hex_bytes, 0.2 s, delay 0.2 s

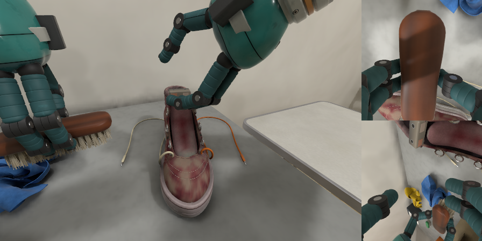R -11 64 243, -67 60 43, 28 74 -61, 56, tips 0 -37 145, 12 36 146, -12 36 146. L -163 122 178, 3 100 1, -43 0 90, 27, tips 0 21 144, 12 -23 146, -12 -23 146. Base. Head -12 30. Camera 1060, 0 50 86, 100 0 0

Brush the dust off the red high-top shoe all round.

86D75882461296197B8EC800800800800800800800800800800800800800800800E77800800800800800800800800800800800800800800
